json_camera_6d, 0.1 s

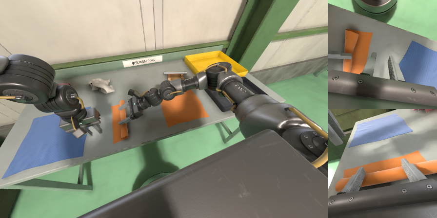R -232 34 593, -87 45 18, -27 -75 60, 90. L -298 99 473, 1 62 79, -93 29 -22, 30. Base. Head -22 52. Camera 524, 0 -62 -79
{"right": {"position": [-0.232, 0.034, 0.593], "rotation": [-0.404, -0.475, -0.782, -0.272, -0.754, 0.598], "gripper": 0.090}, "left": {"position": [-0.298, 0.099, 0.473], "rotation": [0.370, 0.729, -0.576, -0.929, 0.294, -0.225], "gripper": 0.030}, "base": [0.000, 0.000, 0.000], "head": [-0.380, 0.904]}

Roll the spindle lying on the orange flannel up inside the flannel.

{"right": {"position": [-0.231, 0.035, 0.594], "rotation": [-0.412, -0.467, -0.782, -0.272, -0.757, 0.595], "gripper": 0.090}, "left": {"position": [-0.298, 0.099, 0.473], "rotation": [0.370, 0.729, -0.576, -0.929, 0.294, -0.225], "gripper": 0.030}, "base": [0.000, 0.000, 0.000], "head": [-0.380, 0.904]}
